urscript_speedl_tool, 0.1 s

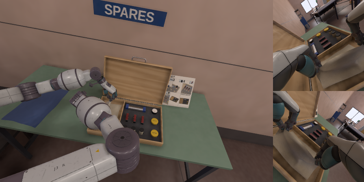R -145 812 553, 0 100 0, 100 0 8, 0, tips 23 48 153, 30 63 155, 7 59 153. L -118 812 761, -1 100 -1, -99 0 13, 0, tips 16 -59 149, 31 -66 154, 5 -71 155. Base. Camera 928, 9 67 74, 99 -13 0

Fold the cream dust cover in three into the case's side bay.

speedl(in_tool([-0.019, 0.097, 0.081, 0.00, 0.00, 0.00]), a=5) # right
rq_move(254) # right
set_thumb([0.000, 0.000, 0.000]) # right
set_index([0.000, 0.000, 0.000]) # right
set_middle([0.000, 0.000, 0.000]) # right
speedl(in_tool([-0.003, -0.097, 0.082, 0.00, 0.00, 0.00]), a=5) # left
rq_move(255) # left
set_thumb([0.000, 0.000, 0.000]) # left
set_index([0.000, 0.000, 0.000]) # left
set_middle([0.000, 0.000, 0.000]) # left
set_base([0.000, 0.000, 0.00])
